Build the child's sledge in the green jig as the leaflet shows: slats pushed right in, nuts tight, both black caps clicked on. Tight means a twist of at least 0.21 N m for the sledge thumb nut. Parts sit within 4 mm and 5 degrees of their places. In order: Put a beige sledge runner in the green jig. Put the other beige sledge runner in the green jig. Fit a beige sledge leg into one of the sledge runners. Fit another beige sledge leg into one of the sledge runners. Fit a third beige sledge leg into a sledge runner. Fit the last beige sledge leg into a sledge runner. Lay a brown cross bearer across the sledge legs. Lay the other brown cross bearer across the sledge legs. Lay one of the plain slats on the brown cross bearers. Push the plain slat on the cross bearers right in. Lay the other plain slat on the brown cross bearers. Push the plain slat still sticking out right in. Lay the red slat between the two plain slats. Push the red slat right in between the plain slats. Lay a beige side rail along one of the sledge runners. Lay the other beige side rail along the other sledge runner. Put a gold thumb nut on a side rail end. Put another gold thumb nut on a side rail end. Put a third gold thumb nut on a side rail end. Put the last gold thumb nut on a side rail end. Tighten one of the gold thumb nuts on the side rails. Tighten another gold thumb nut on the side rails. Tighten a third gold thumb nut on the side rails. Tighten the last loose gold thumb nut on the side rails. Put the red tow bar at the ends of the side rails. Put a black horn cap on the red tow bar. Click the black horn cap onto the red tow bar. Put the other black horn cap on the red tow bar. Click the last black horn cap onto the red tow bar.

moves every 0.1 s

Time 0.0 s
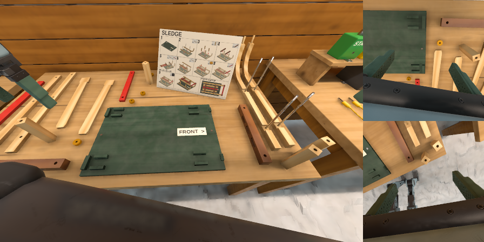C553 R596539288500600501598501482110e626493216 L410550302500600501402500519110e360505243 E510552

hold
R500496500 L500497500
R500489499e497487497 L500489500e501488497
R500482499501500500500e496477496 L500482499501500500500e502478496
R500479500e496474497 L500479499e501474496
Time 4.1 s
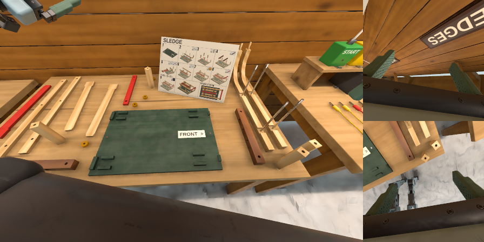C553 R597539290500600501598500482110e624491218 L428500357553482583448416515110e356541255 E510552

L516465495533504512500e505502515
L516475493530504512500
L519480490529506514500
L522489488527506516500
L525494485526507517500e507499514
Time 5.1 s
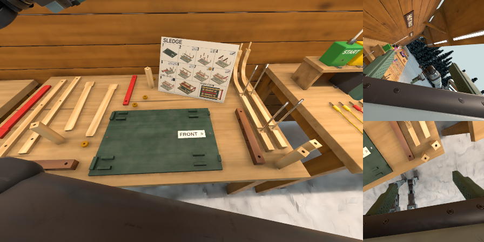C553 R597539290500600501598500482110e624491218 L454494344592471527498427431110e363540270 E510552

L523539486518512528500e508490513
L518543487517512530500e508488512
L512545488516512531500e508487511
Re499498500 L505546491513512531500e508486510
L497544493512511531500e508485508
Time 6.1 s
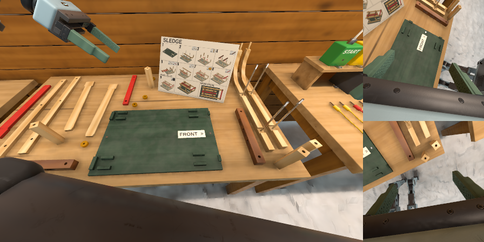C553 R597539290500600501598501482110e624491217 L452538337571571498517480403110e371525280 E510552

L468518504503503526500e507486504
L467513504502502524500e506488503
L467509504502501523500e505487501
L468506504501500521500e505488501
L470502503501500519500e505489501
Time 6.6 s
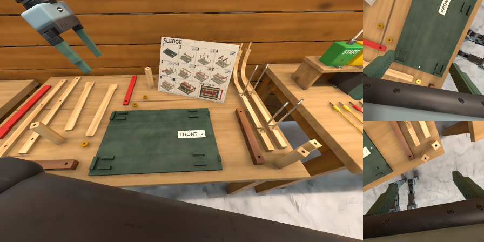C553 R597539290500600501598501482110e624491218 L433545340529596500520493402110e374519281 E510552

L472500502500499517500e504490500
L476497501500499514500e503491499
L479496500500499512500
L482497500500499511500
L486497500500499509500
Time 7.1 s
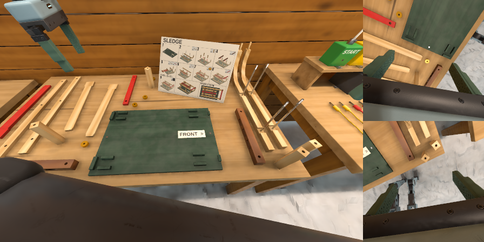C553 R597539290500600501598501482110e624491218 L421543340507600500523499403110e376514280 E510552

L490497500500499506500
L493497500500499504500
hold
L499500500
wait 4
R502499499500501500500
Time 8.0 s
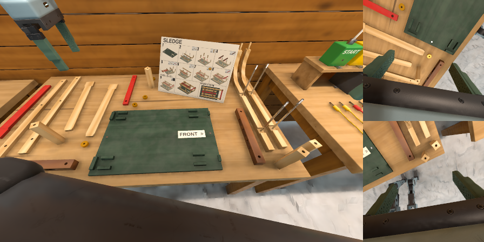C553 R597539290500600501598501482110e624491217 L418543340500600500525500403110e376513280 E510552

R504499498500503500500
R506498496501504500500
R507498495501505500500
R509497494501507500500
R511497493501509500500e502501488
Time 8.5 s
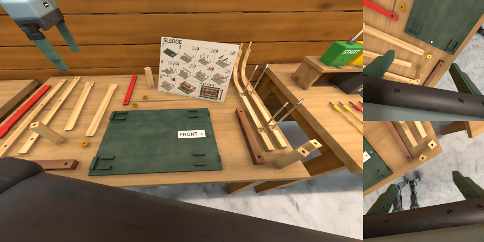C553 R600538288500600502596501473110e625492214 L418543340500600500525500403110e376513280 E510552

R512497492502509501500e502500486
R513497491502510501500e503502485
R514496490502512501500e504504484
R515497489501513502500e505506483
R516497487502514502500e505506482
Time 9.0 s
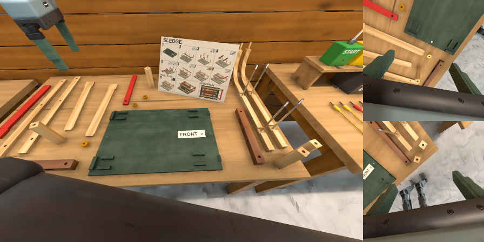C553 R608536283498600506588505454110e627494205 L418542340500600500525500403110e376513280 E510552

R516499486502514502500e505508480
R515500486502515503500e505509481
R515500486502516504500e506511481
R515501486502516505500e506513481
R514504486501516505500e506515482
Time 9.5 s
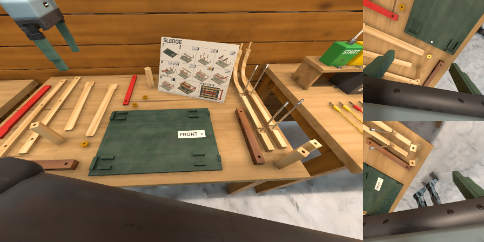C553 R617536275493599511570513430110e630500194 L418543340500600500525500403110e376513280 E510552

R512505486501516505500e506516483
R510506487501516506500e506517483
R508507488501516507500
R506509490500516507500
R504510492500515508500
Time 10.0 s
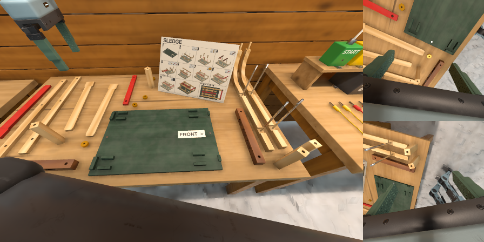C553 R622539269486598516546521414110e634510186 L418543340500600500525500403110e376514280 E510552

R502510493500515508500e506523492
R500511495499514508500e506523494
R498511498499513509500e507525500
R496511501498512509500e507525502
R494513503497511508500e506522505
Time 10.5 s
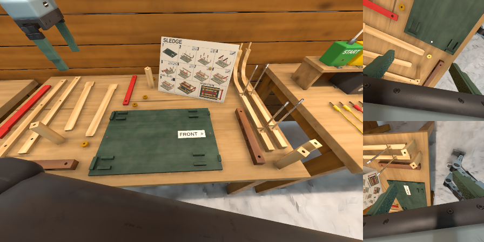C553 R622546266474594521514525404110e637524184 L418542340500600500525500403110e376513280 E510552

R494513505497511508500e506523509
R493514508496511508500e506523512
R492514511495510507500e506520516
R490513513495508506500e506517519
R488511515494508505500e504515521
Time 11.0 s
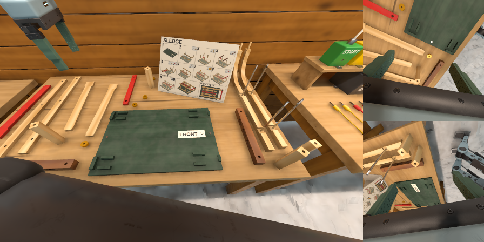C553 R618553271464591519492518402110e640535190 L418542340500600500525500403110e376513280 E510552

R487511515494507504500e503512522
R486509516494507503500e503510524
R486507516493507501500e502506525 Le501498500
R486506516493506500500e502502525
R485504517493506499500e500498527 Le500500499
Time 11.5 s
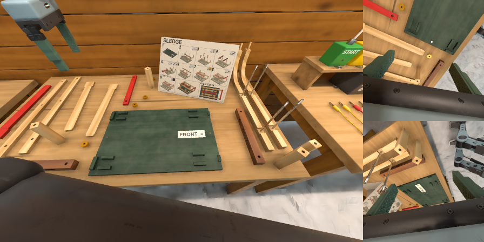C553 R611558278462591514480506402110e642540204 L418543340500600500525500403110e376513280 E510552

R486502516494506497500e500495525
R487501514494506496500e499494524
R488500513494506495500e498492523
R490499512495506495500e497489520 Le500500500
R491498511496506494500e496488517
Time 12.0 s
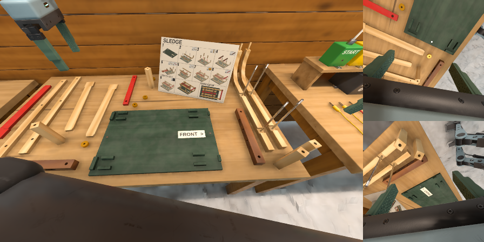C553 R604559288470595505467495406110e641536217 L418543340500600500525500403110e376513280 E510552

R493497510496506493500e496487517 Le500499499
R494497509497506493500e495484514
R495497508497506493500e495487514
R496495507498506493500e495487512
R498495506498506493500e495485509
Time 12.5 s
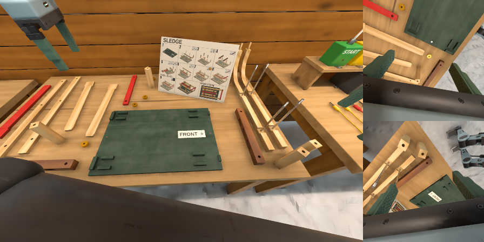C553 R600557292483598502455494411110e638528225 L418542340500600500525500403110e376512280 E510552

R499494505498506493500e495485508
R500495504499506493500e495486507
R500496504499505494500e495488507
R500496503499504495500e496490505
R501496502500504496500e497491502
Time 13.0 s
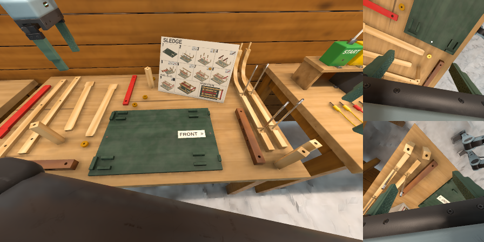C553 R600554295494600500447497416110e635521229 L418542340500600500525500403110e376512280 E510552

R501496502500503496500e497492502
R501497502500503497500e497494503
R501498501500502498500
R500498500500501498500
R500499500
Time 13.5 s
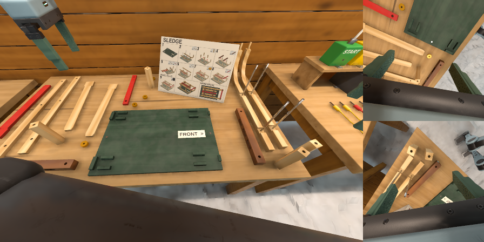C553 R600552295500600500442500419110e634518229 L418542340500600500525500403110e376512280 E510552

hold
hold
R504502504499499499460
R510503509497497497460
R518504518495494494460
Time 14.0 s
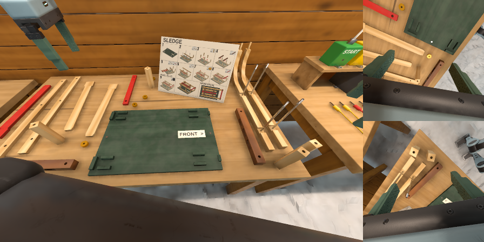C553 R602553297502600499443500418104e633517232 L418542340500600500525500403110e376512280 E510552

R525506526495492490460
R530507530494491488460e485492526
R533507533493490487465
R535506534494489486500
R535507535495489486500
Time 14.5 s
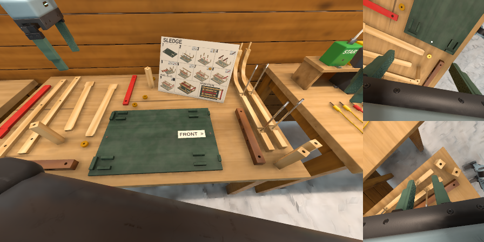C553 R617556312522597489457500410033e625515247 L418542340500600500525500403110e376512280 E510552

R535507535495489486500
R534507535495489485500
R532505534497489486500
R529504531498490487500
R521503522499493490500
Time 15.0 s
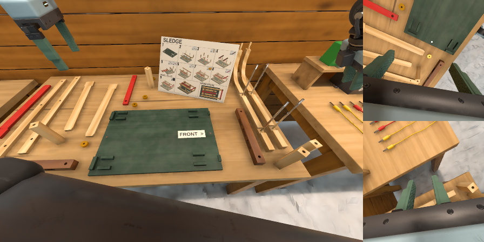C553 R636560330548587488476500403033e614517261 L418542340500600500525500403110e376512280 E510552

R513502514499496494500
R506501507500498497500
R502500502
hold
hold
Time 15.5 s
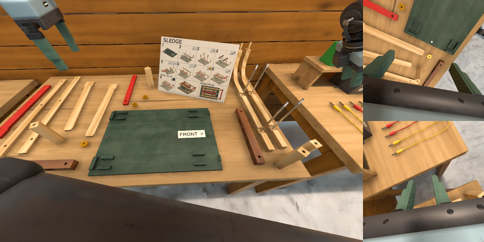C553 R641561335555583490481500402033e611518264 L418542340500600500525500403110e376512280 E510552

B501501501
B508505509
B520512524
B533520539
B542526548
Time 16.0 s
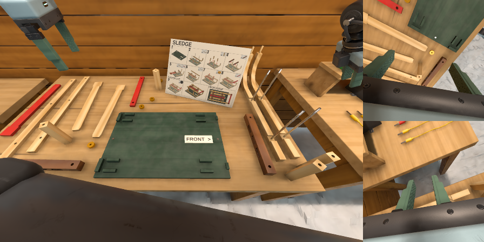C553 R641561336555583490481501402033e609518270 L418542340500600501525501403110e373512281 E510552

B544528551
B539525546
B530519536
B517511521
hold
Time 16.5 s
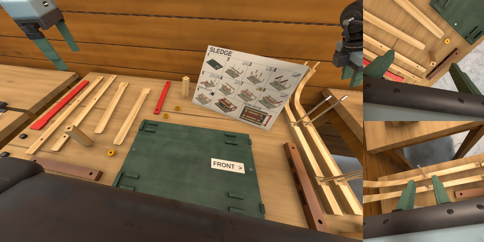C553 R641561335556582489481500402033e611518264 L418543340500600500525500403110e376512279 E510552

hold
hold
hold
hold
hold
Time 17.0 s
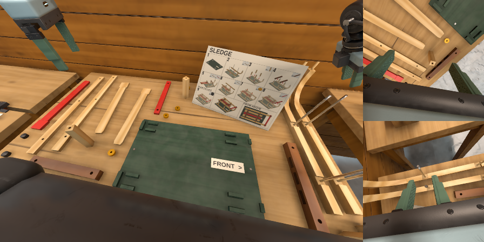C553 R641561335555583490481500402033e611518264 L418542340500600500525500403110e376512280 E510552

hold
hold
hold
hold
R500507500
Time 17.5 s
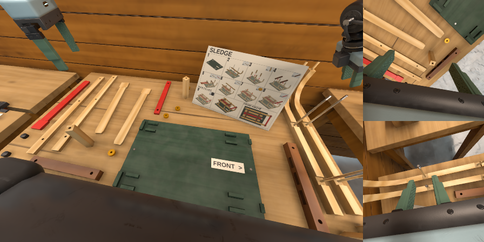C553 R641561335555583490481500402033e611518264 L418542340500600500525500403110e376512280 E510552

R500515500
R500526501
R500535501
R500534501
R501528500
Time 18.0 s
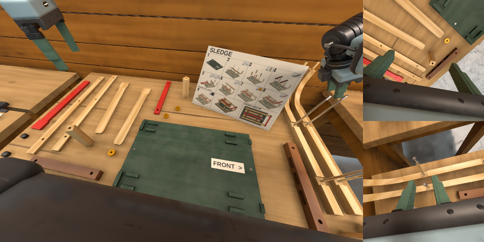C553 R641574336555583489481500402033e613524265 L418542340500600500525500403110e376512280 E510552

R500523500
R500519500
R500511500
R500503500
hold
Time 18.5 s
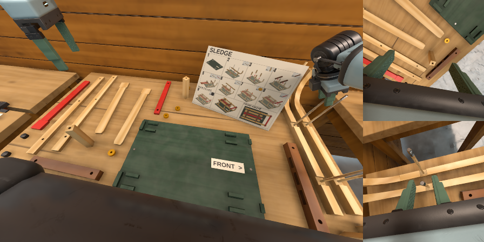C553 R641583336555583490481500402033e613528265 L418542340500600500525500403110e376512280 E510552

R499500500500499500467
hold
hold
hold
hold
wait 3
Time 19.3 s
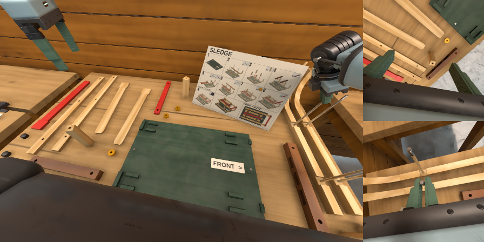C553 R641583336556583490482500402007e614528265 L418542340500600500525500403110e376512280 E510552

R501490500
R500480500
R499475500
R499477500
R500485500
